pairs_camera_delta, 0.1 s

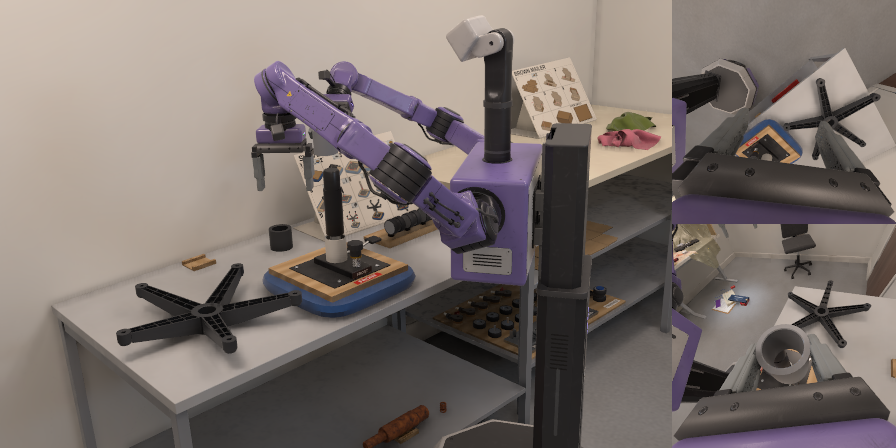R -29 -245 2070, -26 82 -52, -93 -7 36, 65. L -107 -84 1613, 6 94 34, -98 0 18, 94. Base. Camera 1600, -6 -94 -34

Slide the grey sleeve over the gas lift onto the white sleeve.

R: position x=+10 y=+21 z=-50 rotation rx=-0.8 ry=-1.3 rz=-0.6 grip=-3 | L: position x=+0 y=+0 z=+0 | base forward=+0 left=+0 turn_left=+0.0
